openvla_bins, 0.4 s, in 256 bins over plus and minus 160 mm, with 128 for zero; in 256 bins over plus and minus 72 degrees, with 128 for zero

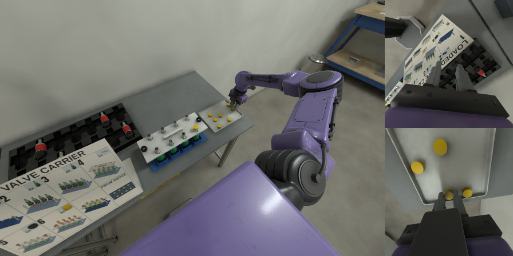R 261 -130 856, -1 55 83, -55 -70 46, 22. L -576 152 305, 0 56 83, -92 -32 22, 36. Base. Head -33 56. Camera 668, 0 -56 -83

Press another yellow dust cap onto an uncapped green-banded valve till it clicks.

128 131 127 128 128 128 99 128 128 128 128 128 128 98 128 128 128 128 128
